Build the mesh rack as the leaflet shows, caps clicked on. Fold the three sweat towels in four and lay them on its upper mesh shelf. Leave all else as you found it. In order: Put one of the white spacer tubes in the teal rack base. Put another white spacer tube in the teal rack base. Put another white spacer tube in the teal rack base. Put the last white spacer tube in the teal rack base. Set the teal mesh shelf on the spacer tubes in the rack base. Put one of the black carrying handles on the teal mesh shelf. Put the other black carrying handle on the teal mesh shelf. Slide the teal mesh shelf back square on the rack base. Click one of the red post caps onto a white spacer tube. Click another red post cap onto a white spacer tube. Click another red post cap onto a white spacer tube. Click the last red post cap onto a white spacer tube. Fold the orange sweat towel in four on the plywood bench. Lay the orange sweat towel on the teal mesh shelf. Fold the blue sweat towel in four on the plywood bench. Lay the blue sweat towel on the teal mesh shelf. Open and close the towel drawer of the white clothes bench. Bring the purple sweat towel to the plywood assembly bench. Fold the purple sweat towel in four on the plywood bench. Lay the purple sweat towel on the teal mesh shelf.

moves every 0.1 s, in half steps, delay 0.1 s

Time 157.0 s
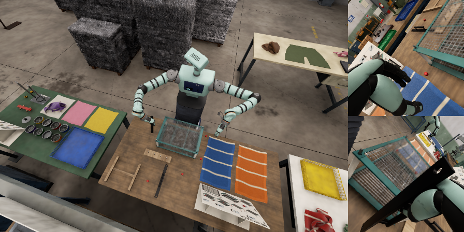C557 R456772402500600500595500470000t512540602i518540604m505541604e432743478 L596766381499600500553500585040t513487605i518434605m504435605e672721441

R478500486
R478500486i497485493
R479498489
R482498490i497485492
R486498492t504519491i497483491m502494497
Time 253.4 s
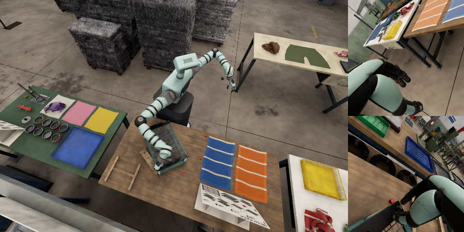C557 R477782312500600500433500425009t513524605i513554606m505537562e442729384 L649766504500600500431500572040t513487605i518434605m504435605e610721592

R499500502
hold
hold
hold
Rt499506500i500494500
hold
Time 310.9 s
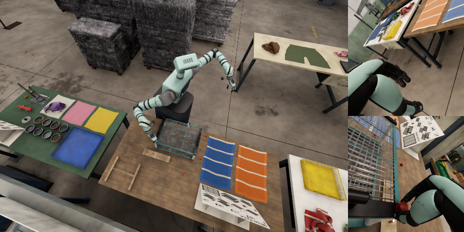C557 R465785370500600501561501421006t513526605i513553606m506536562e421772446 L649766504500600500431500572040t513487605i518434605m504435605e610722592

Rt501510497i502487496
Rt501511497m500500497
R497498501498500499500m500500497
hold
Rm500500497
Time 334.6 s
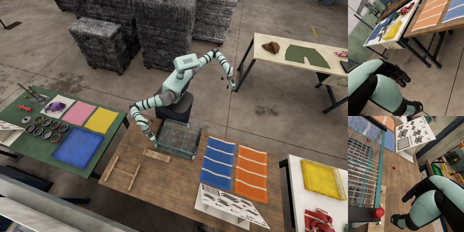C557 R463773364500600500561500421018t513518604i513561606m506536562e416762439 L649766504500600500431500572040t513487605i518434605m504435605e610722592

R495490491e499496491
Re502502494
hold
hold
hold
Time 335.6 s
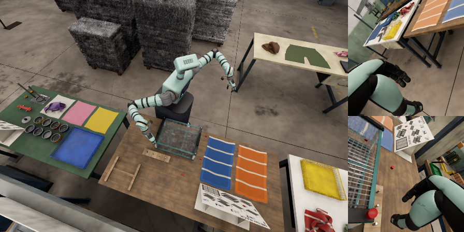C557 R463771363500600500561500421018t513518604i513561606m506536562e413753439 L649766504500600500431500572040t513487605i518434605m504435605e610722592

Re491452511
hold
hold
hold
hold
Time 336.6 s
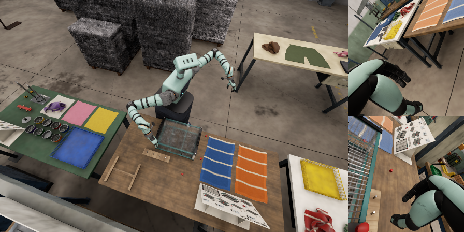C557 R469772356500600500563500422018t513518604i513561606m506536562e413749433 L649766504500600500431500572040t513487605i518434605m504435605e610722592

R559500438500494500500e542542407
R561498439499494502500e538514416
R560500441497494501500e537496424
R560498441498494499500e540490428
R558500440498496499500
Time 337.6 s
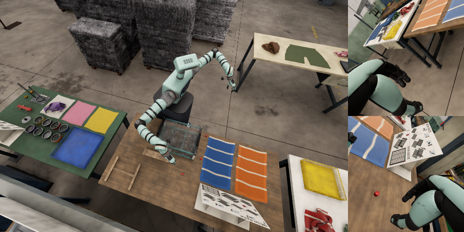C557 R503775322499600501570501429018t513518604i513561606m506537562e436750390 L649766504500600500431500572040t513487605i518434605m504435605e610722592

R562544468498496499500
R563548470499496497500e552516466
R560546471499496497500e551524472
R553540477498496499500
R543534481
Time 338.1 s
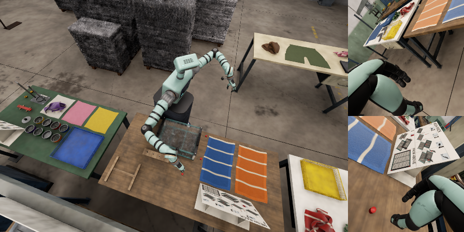C557 R520788313499600501573501431018t513518604i513561606m506537562e450752380 L649766504500600500431500572040t513487605i518434605m504435605e610722592

R529524488498498499500
R518514495
R507504499
hold
hold
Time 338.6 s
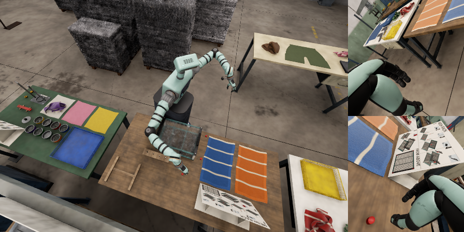C557 R526793310499600500574501432018t513518604i513561606m506537562e458755377 L649766504500600500431500572040t513487605i518434605m504435605e610722592

hold
hold
Re497482497
Re489448495
R499496502e493424491
Re502418490
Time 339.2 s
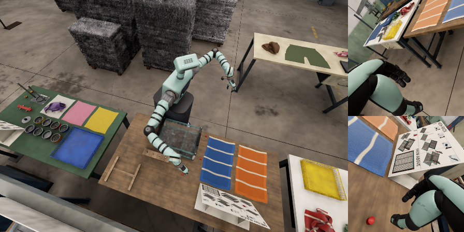C557 R526793310499600500574501432018t513518604i513561606m506537562e456750376 L649766504500600500431500572040t513487605i518434605m504435605e610722592

R498496504e505424493
Re513432495
Re518446495
hold
hold
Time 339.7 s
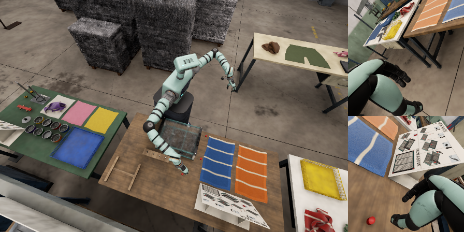C557 R526793310499600500574501432018t513518604i513561606m506537562e458730375 L649766504500600500431500572040t513487605i518434605m504435605e610722592

hold
hold
R497504503
R497514503
R499526502
R499534502e504526495
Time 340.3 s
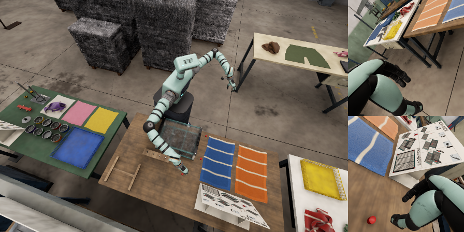C557 R526795310499600500574501432018t513518604i513561606m506537562e458730374 L649766504500600500431500572040t513487605i518434605m504435605e610722592

R498540504499498497500
R498542504
R497542503
R499542502
R499542502
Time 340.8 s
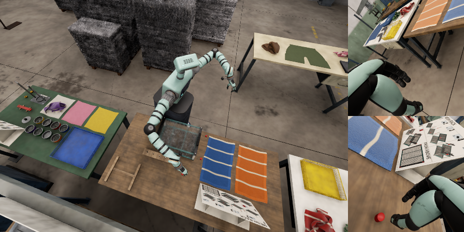C557 R526807310501600500574500433018t513518604i513561606m506537562e459739374 L649766504500600500431500572040t513487605i518434605m504435605e610722592

R499542502
R499534502
R497526503
R498518504
R499510502
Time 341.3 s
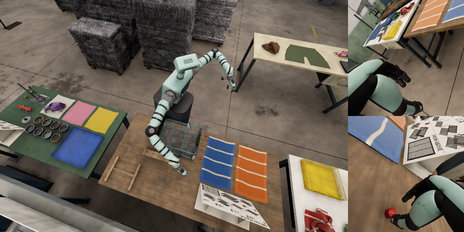C557 R526818310501600500574500433018t513518604i513561606m506537562e460748374 L649766504500600500431500572040t513487605i518434605m504435605e610722592

R499502502
hold
hold
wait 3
R499494502
hold
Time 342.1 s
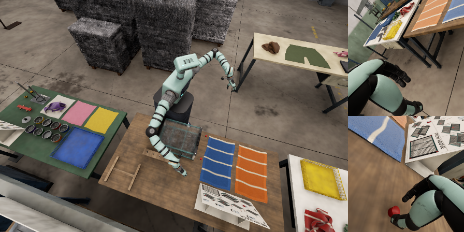C557 R526820310500600500574500433018t513518604i513561606m506537562e460749374 L649766504500600500431500572040t513487605i518434605m504435605e610722592

hold
hold
R499500502t499502500i500497500
R499504502t500506499i501493499m500500499
R499510502t500502500i500498500m499500500
R500514500
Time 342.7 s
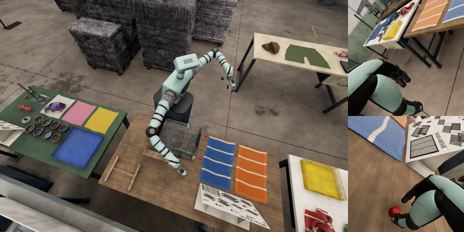C557 R526821310501600500574500433013t513521604i513556605m506537562e461750374 L649766504500600500431500572040t513487605i518434605m504435605e610722592

R500514500m500500501
R497512501
R497508501
R499502502
hold
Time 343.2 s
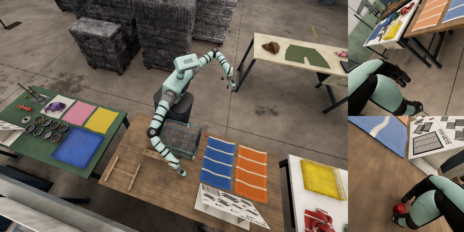C557 R526825310501600500574500433014t513521604i513558606m506536562e462753374 L649766504500600500431500572040t513487605i518434605m504435605e610722592

R499498502
hold
hold
Rt500503500i500497500
Rt500505500i500494500
Rt500505500
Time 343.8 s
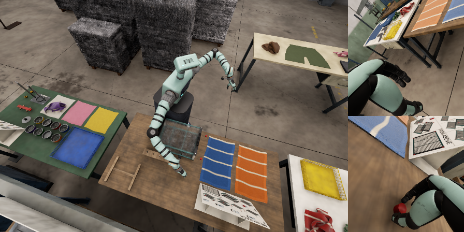C557 R526825310500600500574500433012t513522604i513557606m506536562e462754374 L649766504500600500431500572040t513487605i518434605m504435605e610722592

Rt499504500i500494500
Rt500504500i501494500
Rt500503499i500496499
R499496502t501507498i501492497m500500498
Rt501510497i501491496m500500497
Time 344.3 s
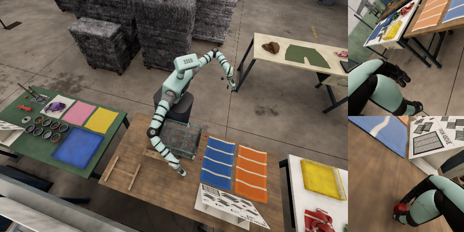C557 R526825310500600500574500433007t513525605i513552606m506536562e462754374 L649766504500600500431500572040t513487605i518434605m504435605e610722592

hold
Rt501512497i502490497m500500497
Rm500500497
hold
Ri501489497m500500497
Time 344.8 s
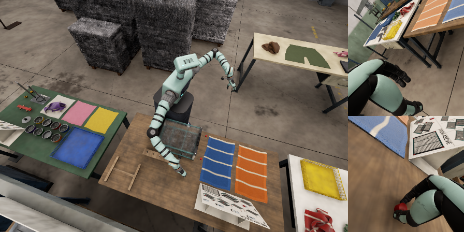C557 R526825310500600500574500433005t513526604i514551605m506537558e462754374 L649766504500600500431500572040t513487605i518434605m504435605e610722592

R499494502i501488496
R499482502m500500497
R499466502
R498448504
R498432504m500501498
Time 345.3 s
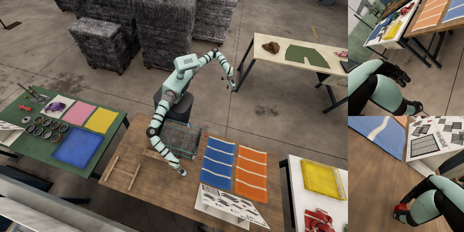C557 R526820310501600500574500433005t513526605i513551605m506537554e461751374 L649766504500600500431500572040t513487605i518434605m504435605e610722592

R498420504
R499418506500504500500
R506418511500508500500
R511418520500512500500
R512420527500518500500
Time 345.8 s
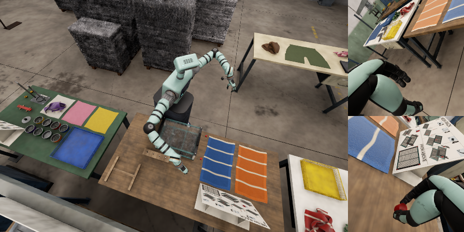C557 R527799311500600499571499430006t513526605i513551605m506538552e459734374 L649766504500600500431500572040t513487605i518434605m504435605e610722592

R515424530502520501500
R520426535503522499500
R523432538501524498500
R530446548500524500500
R537462555500526500500
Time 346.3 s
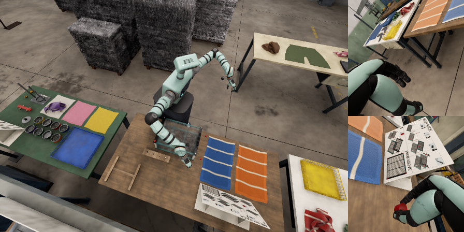C557 R533780320500600499555499416006t513526605i513551605m506538552e465707379 L649766504500600500431500572040t513487605i518434605m504435605e610722592

R541474557502528501500
R545482558503528499500
R546486561501528498500
R544492560501526498500e565462515
R534506552501520498500e552484505
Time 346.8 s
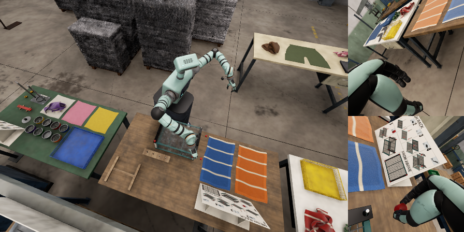C557 R546775336500600499531499405006t513526605i513551605m506538552e476695382 L649766504500600500431500572040t513487605i518434605m504435605e610722592

R523518538500514500500e538500497
R511520524500508500500e525508493
R503516512e512510492
R498508506
hold
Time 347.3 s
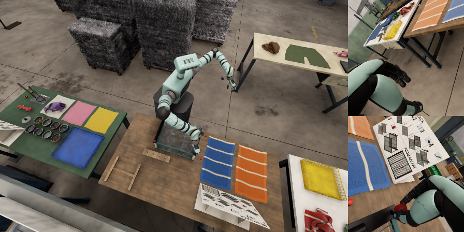C557 R551780344500600499523499403006t513526605i513551605m506538552e485694382 L649766504500600500431500572040t513487605i518434605m504435605e610722592

hold
R499496502
hold
R498498499
R498500499
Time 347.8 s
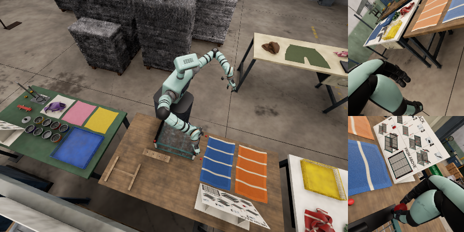C557 R551780344500600500523499403006t513526605i513551605m506538552e485694382 L649766504500600500431500572040t513487605i518434605m504435605e610722592

R500500500
R501502498e502510494
R500504500e495514491
R498504499e499512493
R498504499
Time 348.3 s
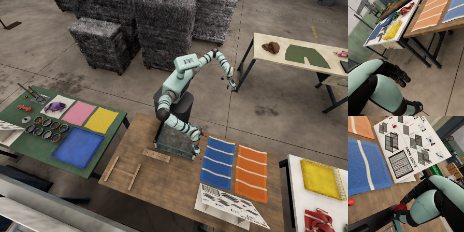C557 R551781343500600500523500403006t513526605i513551605m506538552e485696381 L649766504500600500431500572040t513487605i518434605m504435605e610722592

R497506501
R499504502
R499502502
hold
R497498501
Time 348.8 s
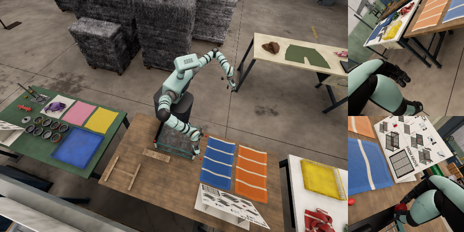C557 R551783343500600499523499403006t513526605i513551605m506538552e486696380 L649766504500600500431500572040t513487605i518434605m504435605e610722592

Rt502512496i502489496
hold
hold
Rt501506499i501494499
Rt499500500i500499500
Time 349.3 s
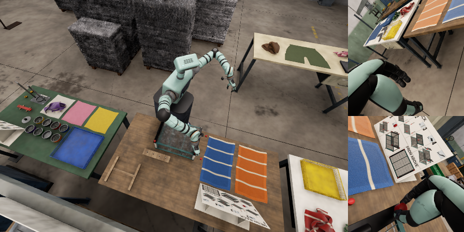C557 R551783343500600500523500403005t514527604i513551605m506538552e486696380 L649766504500600500431500572040t513487605i518434605m504435605e610722592

Rt500499500i500501500
Rt500498500
Rt500498500i500502500
Rt500497500i500502500
Rt500494500i500507500m500499504
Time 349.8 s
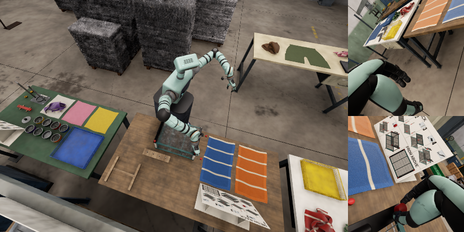C557 R551783343500600500523499403010t513524605i513554606m506538552e486696380 L649766504500600500431500572040t513487605i518434605m504435605e610722592

Rt500496500m500499505
Rm500500506
Rm500500505
Rm499500505
hold
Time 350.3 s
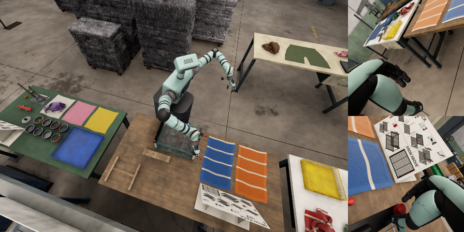C557 R551783343500600500523499403017t513519605i513560606m506537559e486696380 L649766504500600500431500572040t513487605i518434605m504435605e610722592

hold
Rm500500501
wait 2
R497494501
R497490501
R498484504
R498480504
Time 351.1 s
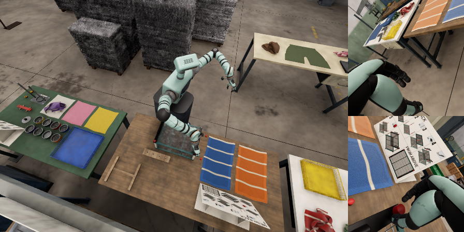C557 R551783343500600500523499403017t513519605i513560606m505537562e485696380 L649766504500600500431500572040t513487605i518434605m504435605e610722592

R495484507
R493488512
R493492517
R492496518
R492498518
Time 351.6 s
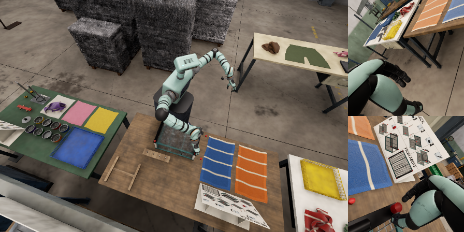C557 R551780346500600499523499403017t513519605i513560606m505537562e483696381 L649766504500600500431500572040t513487605i518434605m504435605e610722592

R492498514
R493500510
hold
hold
hold
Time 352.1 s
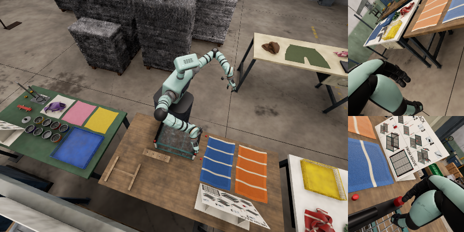C557 R549780349500600500523499403017t513519605i513560606m505537562e481696381 L649766504500600500431500572040t513487605i518434605m504435605e610722592

hold
R497498503
hold
R497500501
R497504501
R497506501
R497510501
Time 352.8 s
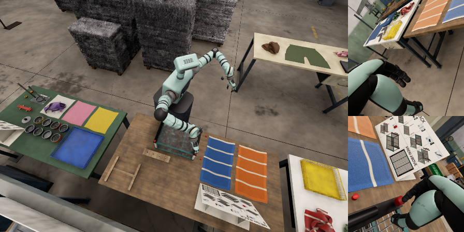C557 R549780349500600499523499403017t513519605i513560606m505537562e481696381 L649766504500600500431500572040t513487605i518434605m504435605e610722592

Ri499499500
hold
hold
hold
hold
R496512500504502500500i501499500
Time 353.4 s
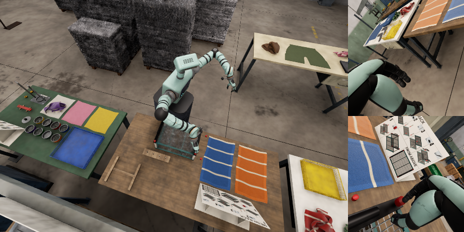C557 R550781349501600498523498403017t513519605i512560605m505537562e482696381 L649766505500600500431500572040t513487605i518434605m504435605e610722592

R496514500
R494514499
Ri500499500
hold
hold
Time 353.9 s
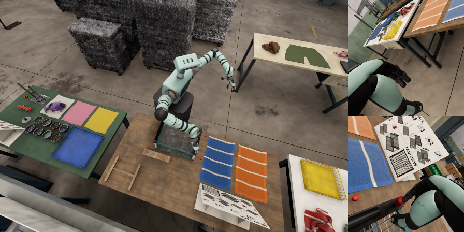C557 R550781349501600498522498403016t513519605i513559605m505537562e482696381 L649766505500600500431500572040t513487605i518434605m504435605e610722592

R492512499
R493512497
Ri500500501
R492512499
hold
